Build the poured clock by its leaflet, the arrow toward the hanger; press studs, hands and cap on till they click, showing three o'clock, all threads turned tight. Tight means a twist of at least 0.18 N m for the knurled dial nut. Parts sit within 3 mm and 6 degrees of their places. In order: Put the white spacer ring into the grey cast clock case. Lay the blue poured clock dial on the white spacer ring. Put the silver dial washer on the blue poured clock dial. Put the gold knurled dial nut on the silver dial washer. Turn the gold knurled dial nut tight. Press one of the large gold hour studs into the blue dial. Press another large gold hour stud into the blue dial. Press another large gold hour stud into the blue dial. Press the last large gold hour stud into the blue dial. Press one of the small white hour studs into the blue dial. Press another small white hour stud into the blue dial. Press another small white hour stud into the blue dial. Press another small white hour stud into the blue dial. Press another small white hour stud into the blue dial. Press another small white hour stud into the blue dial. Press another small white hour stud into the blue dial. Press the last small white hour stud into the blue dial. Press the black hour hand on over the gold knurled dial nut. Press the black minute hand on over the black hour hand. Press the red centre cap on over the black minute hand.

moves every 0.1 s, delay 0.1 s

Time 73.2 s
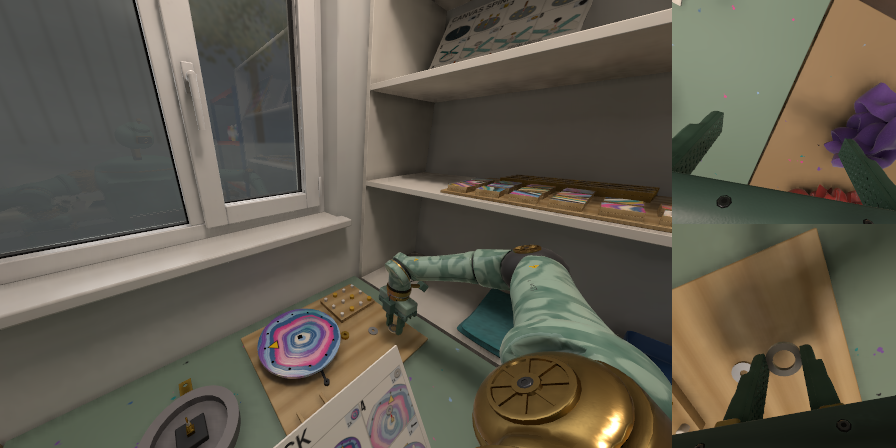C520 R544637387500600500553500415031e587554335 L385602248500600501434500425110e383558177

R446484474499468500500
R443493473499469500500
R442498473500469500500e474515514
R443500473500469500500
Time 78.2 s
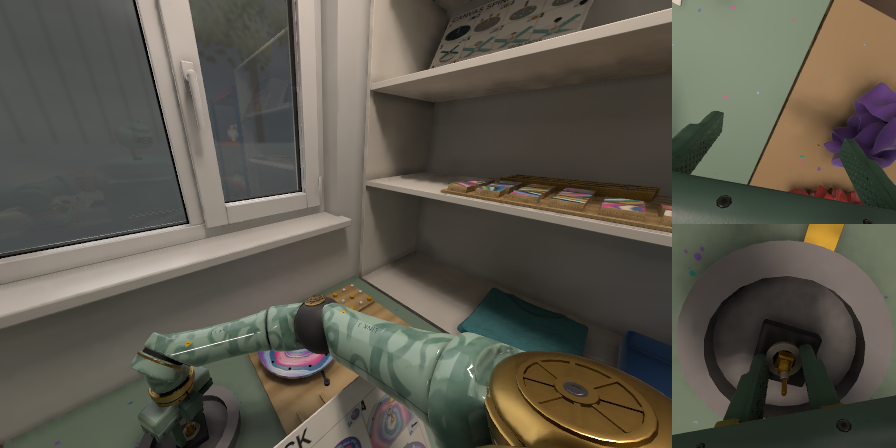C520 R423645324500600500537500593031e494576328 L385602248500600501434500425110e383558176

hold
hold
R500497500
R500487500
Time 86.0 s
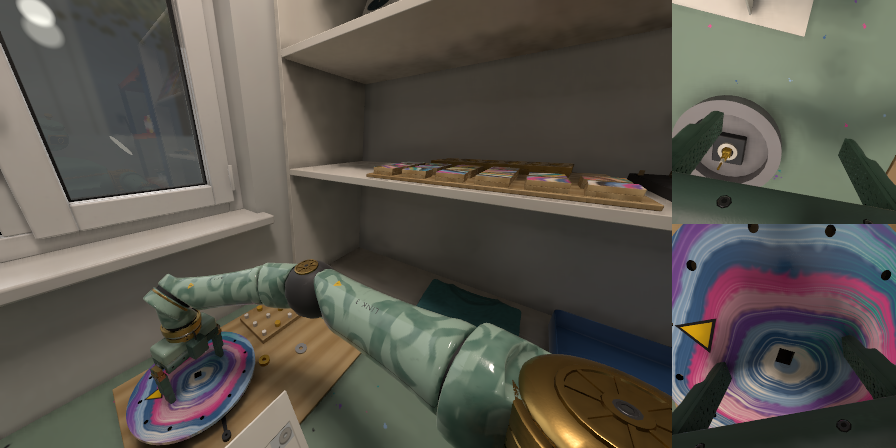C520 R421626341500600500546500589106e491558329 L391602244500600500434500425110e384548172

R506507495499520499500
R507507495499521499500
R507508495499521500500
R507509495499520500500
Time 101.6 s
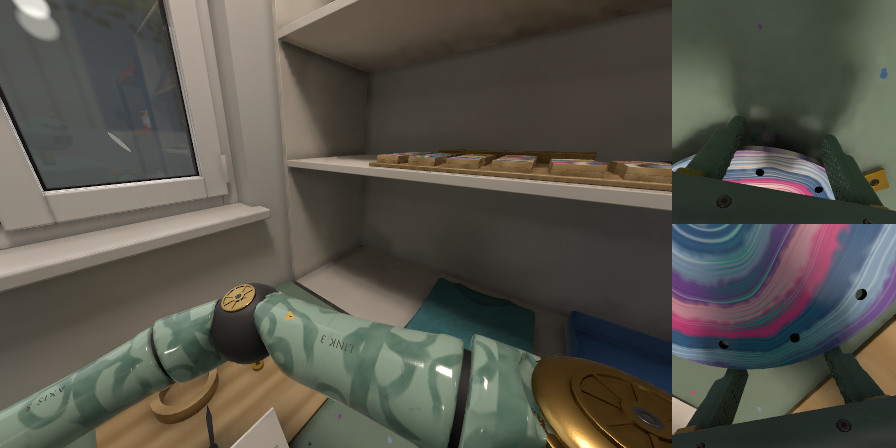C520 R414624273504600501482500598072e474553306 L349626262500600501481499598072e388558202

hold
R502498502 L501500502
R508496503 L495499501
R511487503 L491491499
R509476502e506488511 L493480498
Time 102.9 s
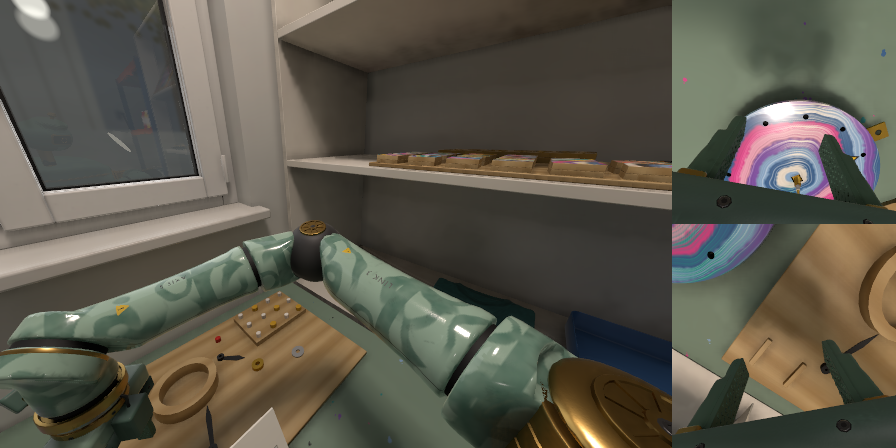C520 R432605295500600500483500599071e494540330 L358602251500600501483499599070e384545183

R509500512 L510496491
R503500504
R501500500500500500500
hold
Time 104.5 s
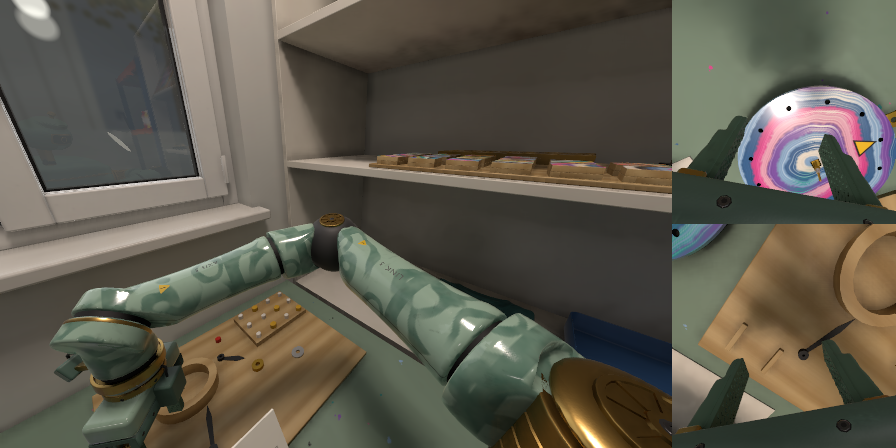C520 R436605302501600500483500599071e499540335 L363599248500600500483500599070e384545178

R502472499e505472492 L501472499e506485502
R500473500e504474492 L501474500e506484502
R500477500e503477492 L501478500e506484502
R501479500e503477492 L500478500e506483502
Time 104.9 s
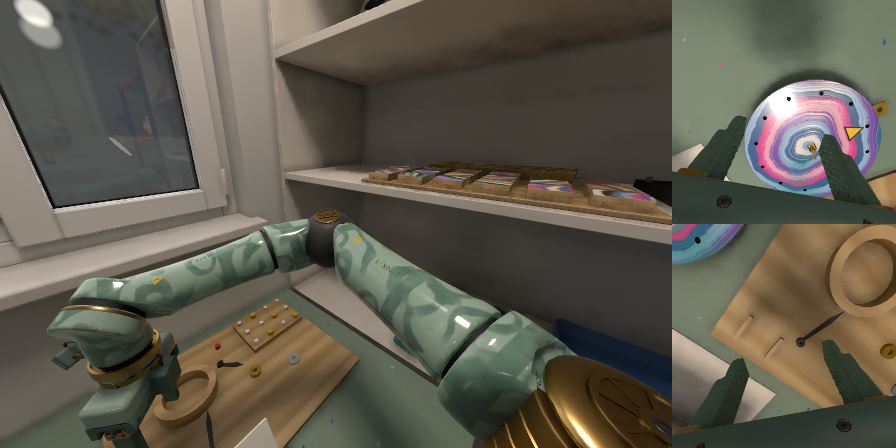C520 R432603305500600501483499599071e497537334 L359598251500600500483500599070e383548183

R501478500e503477492 L500478500e506483502
R500478500e502477493 L501479500e506484502
R500481500e502479493 L500481500e505485502
R500484500e502482494 L500483500e505487502
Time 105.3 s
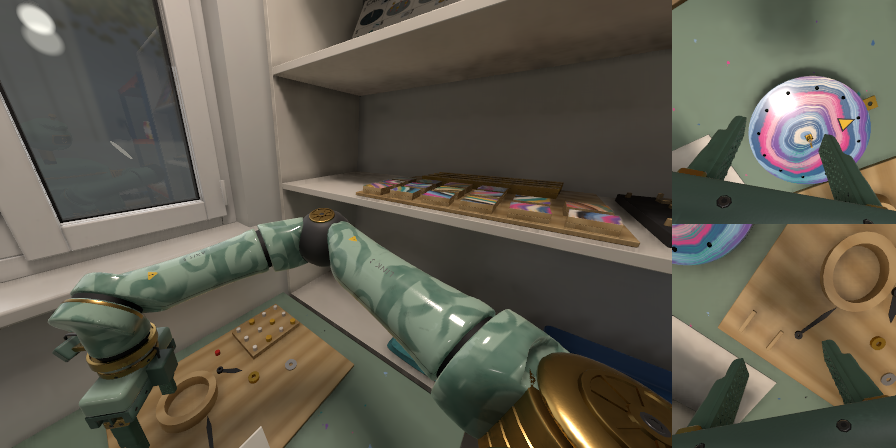C520 R429603308500600501483499599071e495536334 L356598254500600500483500599070e383550187

R500484500e502482494 L500483500e505488503
R500486500e501483494 L500486500e506489503
R500492500500500500500e500488495 Le505494503
hold
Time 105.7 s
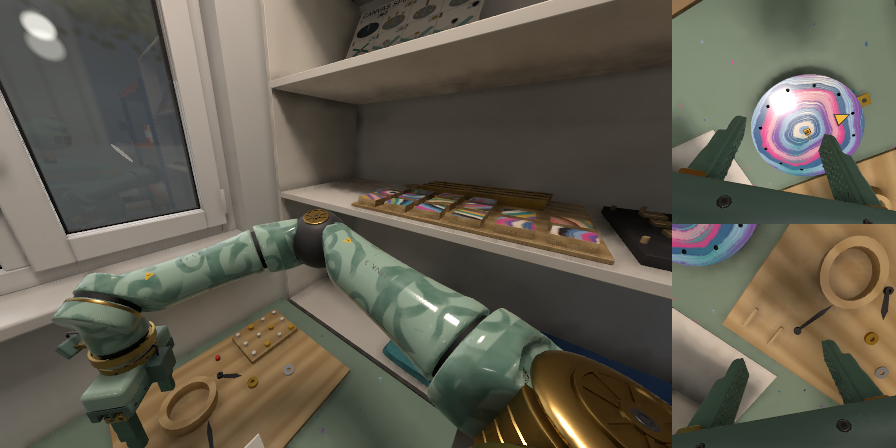C520 R426605310500600501483499599071e493538334 L353600256500600500483500599070e382553190

hold
hold
R501498500500500500500
R501498499500500500497
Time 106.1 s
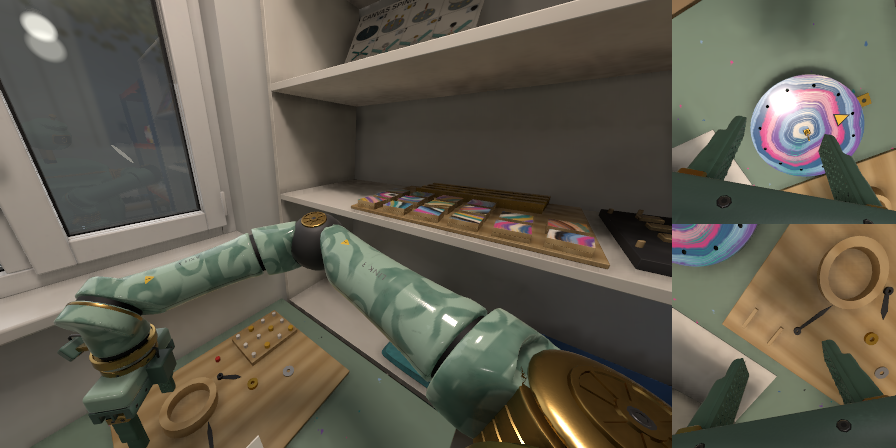C520 R426607310501600501483500599071e493538333 L353602256500600500483500599070e383554190

R504501505
R510506514500500500497
R519512525
R526517534500500500496
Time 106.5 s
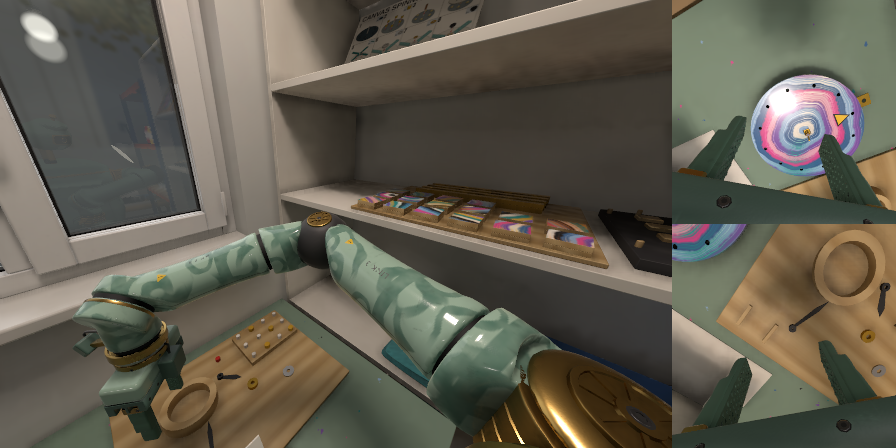C520 R430609316501600500483500599065e498539337 L353601256500600500483500599070e383554190

R530520541 L501499500
R532522544500500500496
R533523545
R533523545500500500496
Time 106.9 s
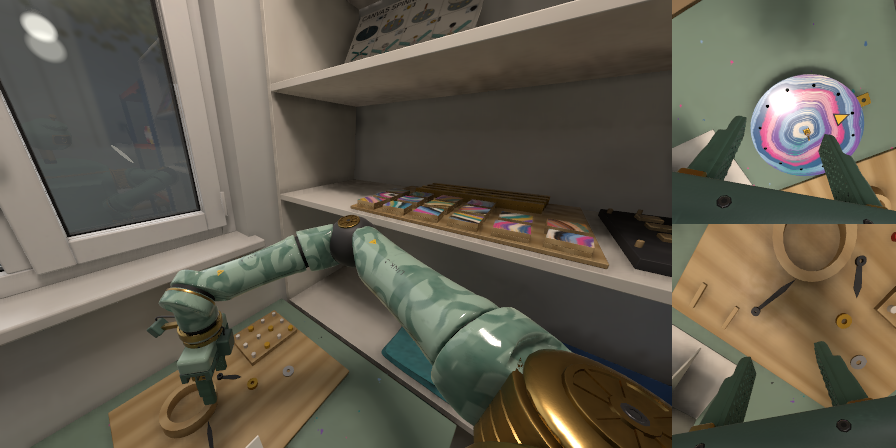C520 R443619334500600500483500599057e512544345 L353601256500600500483500599070e383554190

R533523546
R533522546500500500495
R533523545
R532524544501500500500
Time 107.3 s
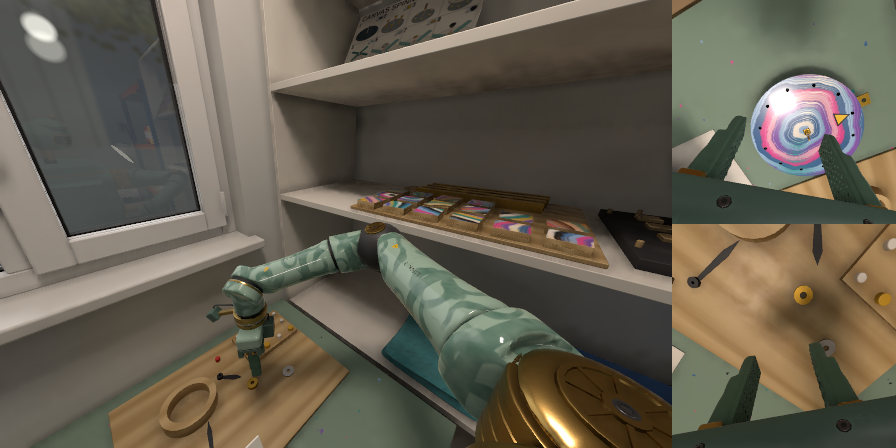C520 R457629354500600499483501599048e525549349 L353601256500600500483500599070e382554190

R527531537
R520538526
R511537514
R504529505
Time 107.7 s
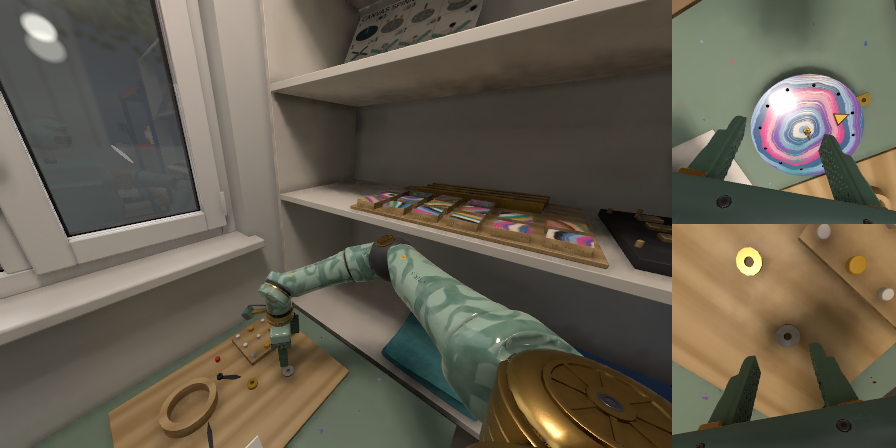C520 R465642365501600499483501599048e529555349 L353601256500600500483500599070e382554190

R501517500
R500507499
hold
hold
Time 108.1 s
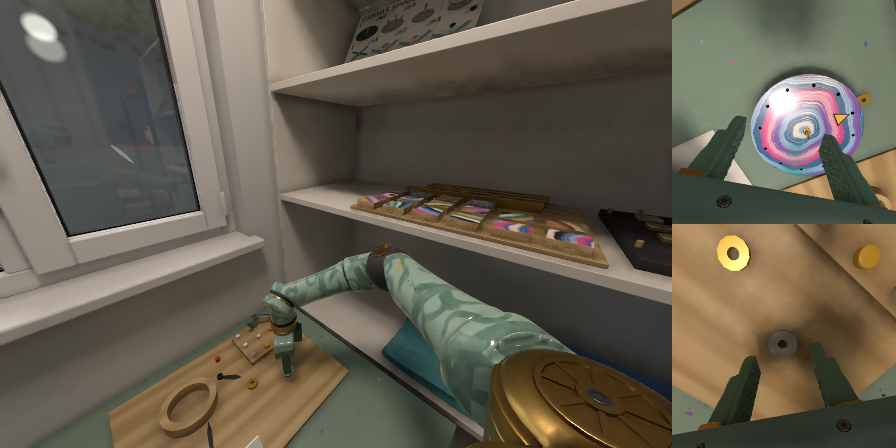C520 R466648366500600500483500599048e527560349 L353601256500600500483500599070e382554190

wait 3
R500499499
hold
hold
R500500499
R500507499
R500515498
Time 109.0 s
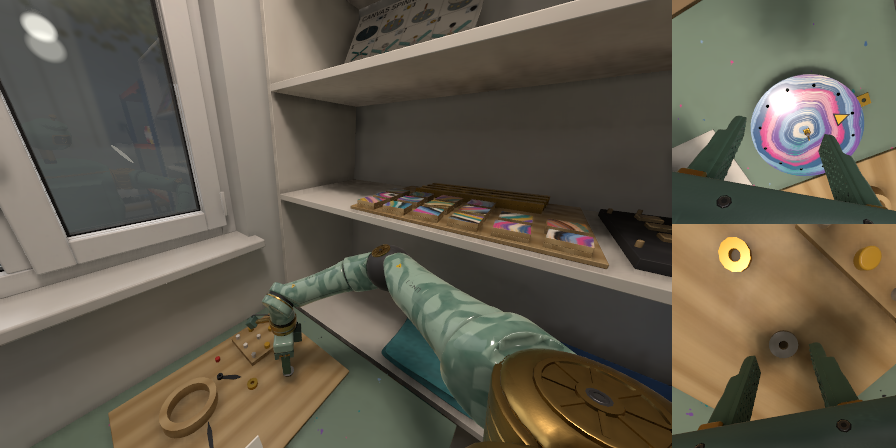C520 R465649366500600500483500599048e527561348 L353601256500600500483500599070e382554190

R501519498
R501516500501500500500
R501510500
hold
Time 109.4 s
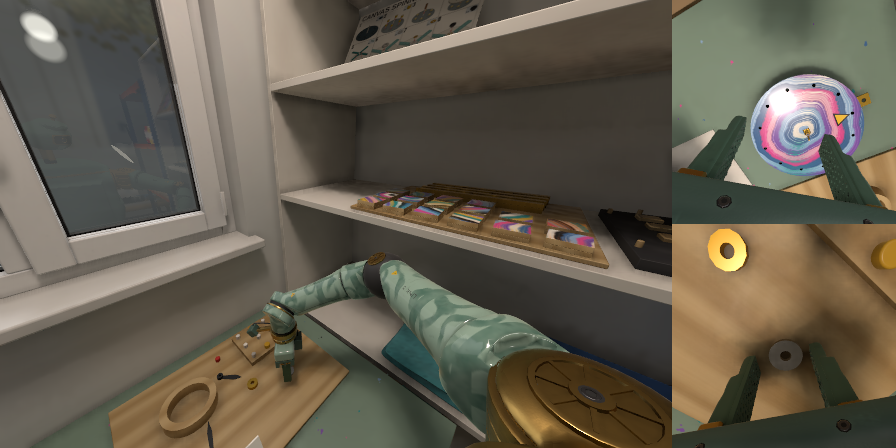C520 R465656365501600500483500599048e525565347 L353601256500600500483500599070e382554190

hold
R500499500500500500474
hold
R500499499
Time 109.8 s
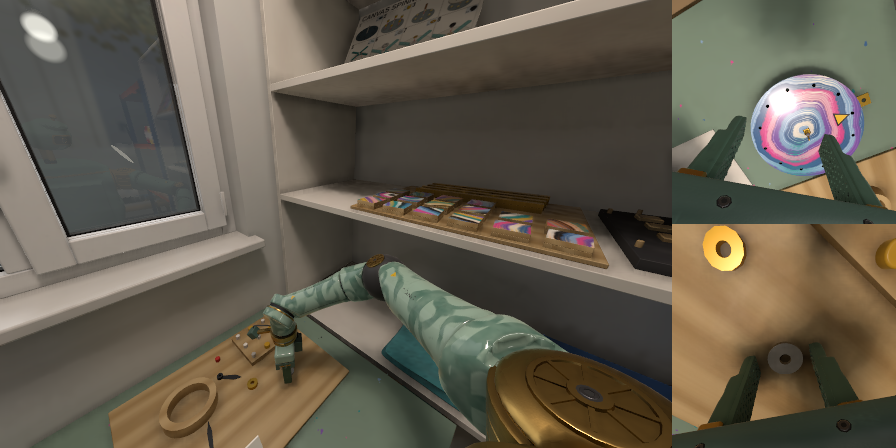C520 R465656365501600500483500599037e525565347 L353601256500600500483500599070e382554190

hold
hold
hold
R500488500
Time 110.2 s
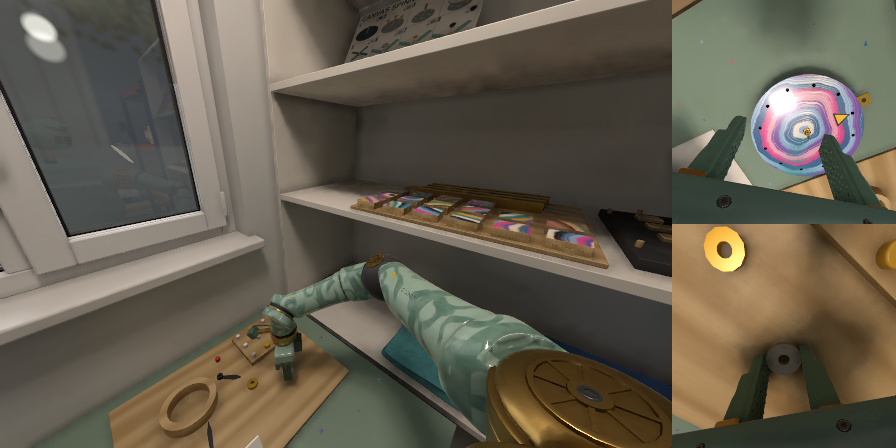C520 R465656365501600500483500599031e525565347 L353601256500600500483500599070e382554190

R500475500
R498464497
R493459494
R483462486
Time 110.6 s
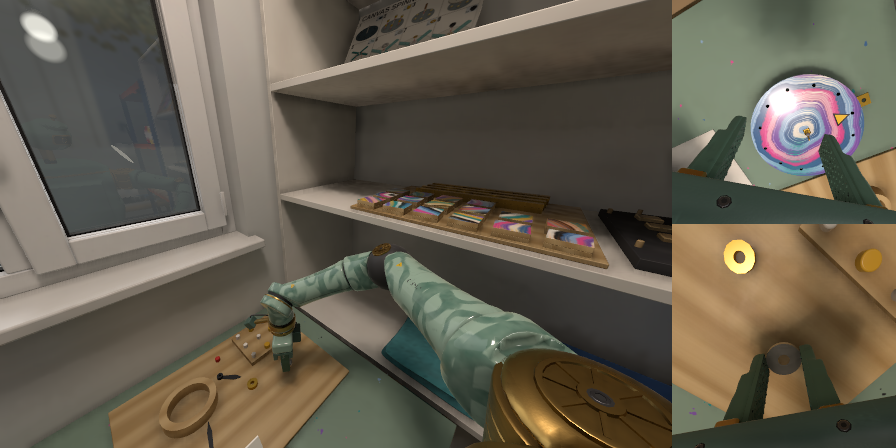C520 R464643364500600501483499599031e528557349 L353601256500600500483500599070e382554190

R474471478
R474483477
R480492483
R490497491
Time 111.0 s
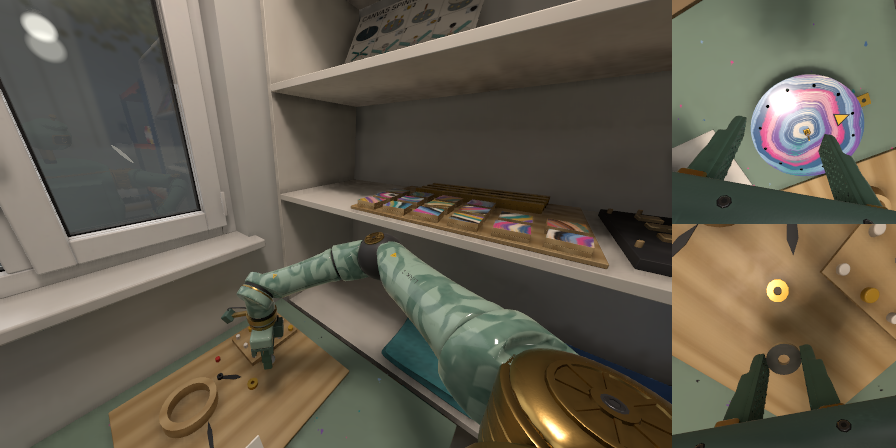C520 R455635357501600501483499599031e523553348 L353602256500600500483500599070e383554190

hold
R500500499
hold
hold
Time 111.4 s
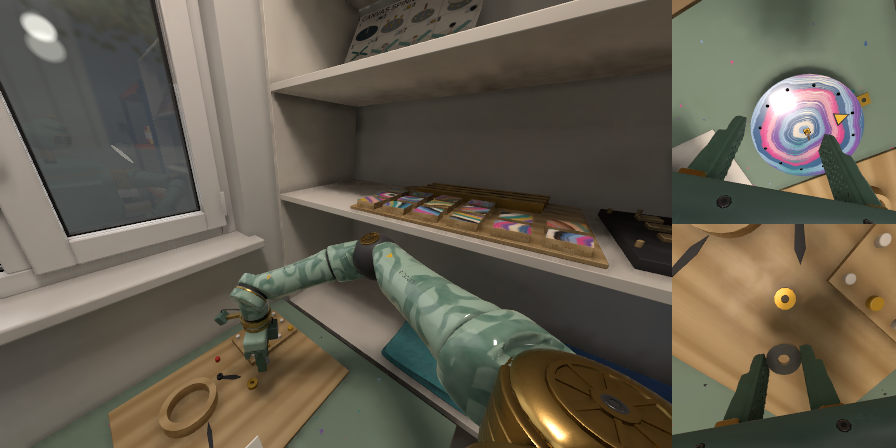C520 R453634355501600500483500599031e520553348 L353601256500600500483500599070e382554190

B500501506
B501502517
B501503530
B501504541
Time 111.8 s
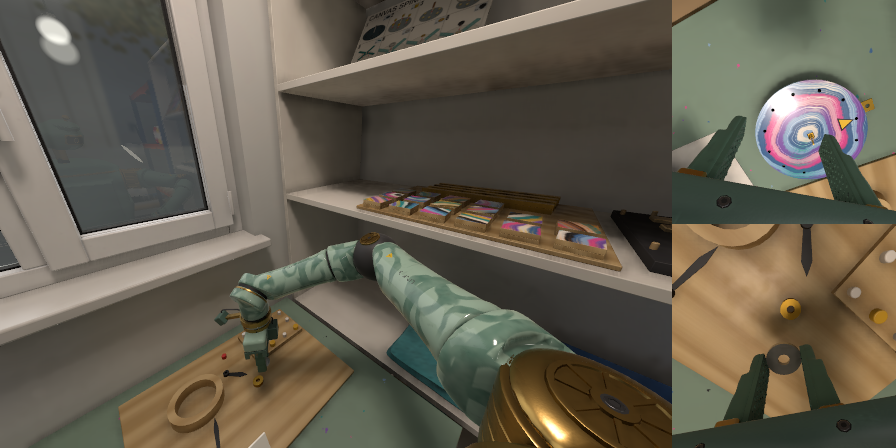C520 R453635355501600500483500599031e520553347 L353601256500600500483500599070e382554190

B501506552
B502507561
B502507568
B502508573
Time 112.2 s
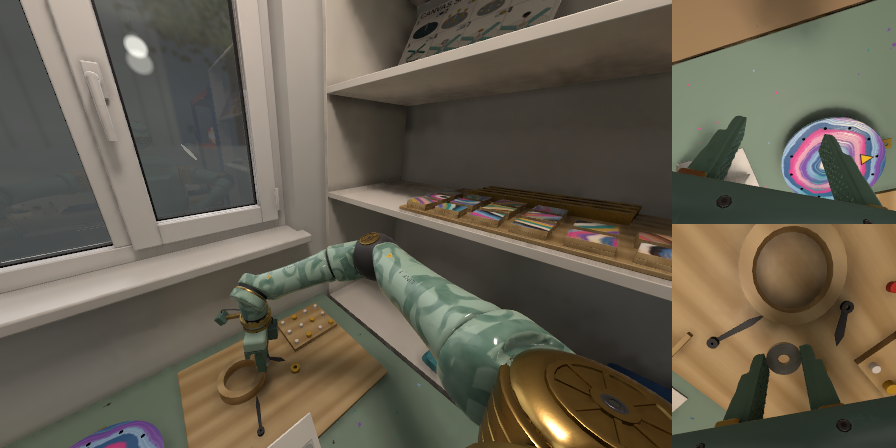C520 R453634355501600500483500599031e524553348 L353601256500600500483500599070e382554194

B502509577
B502509578
B501509578
B501508574
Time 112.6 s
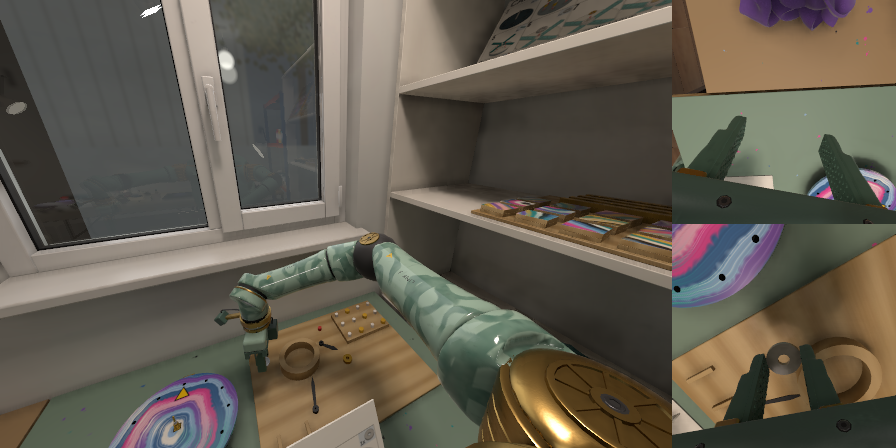C520 R453634355501600500483500599031e525553348 L353601256500600500483500599070e382554194

B502507569
B502507562
B501506553
B501505543
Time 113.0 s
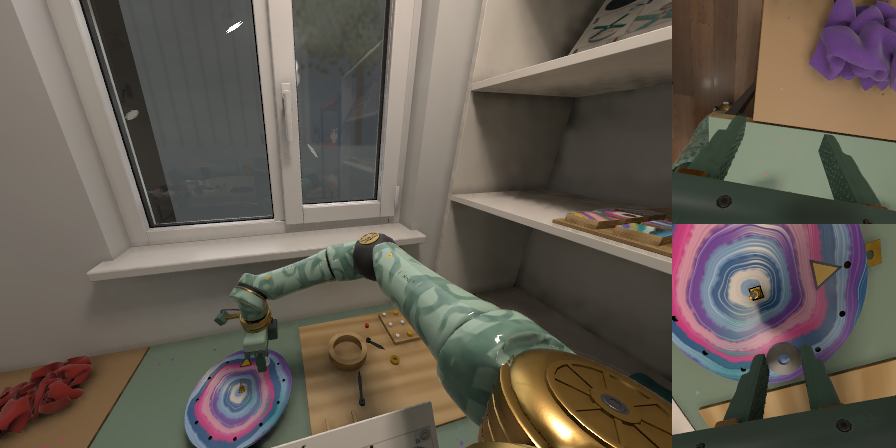C520 R453635355501600501483500599031e523553348 L353601256500600500483500599070e382554193

B501503531
B501502519
hold
hold
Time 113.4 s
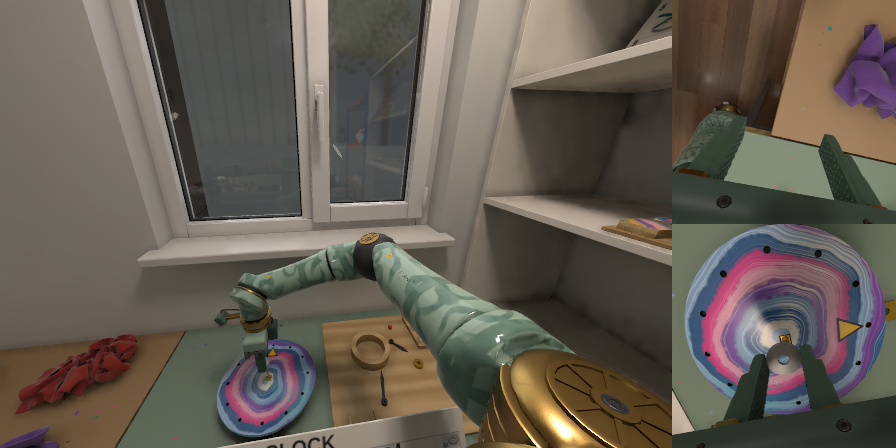C520 R453634355501600501483500599031e521553348 L353601256500600500483500599070e383554191

hold
hold
hold
R503504501
